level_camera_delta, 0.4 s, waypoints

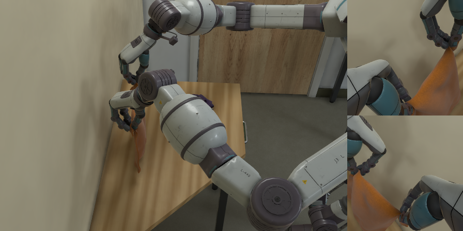R -132 950 1137, 1 100 0, -95 1 -30, 0, tips 24 55 152, 30 73 153, 6 63 156. L -146 979 942, -1 100 0, 93 1 -36, 0, tips 23 -39 153, 28 -60 154, 6 -56 152. Base. Camera 2010, 0 71 71, 100 0 0

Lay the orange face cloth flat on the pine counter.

R504509500500500500501t501524489i499488495m501488493 L504509499t502473491i500518492m501506497 B500500500
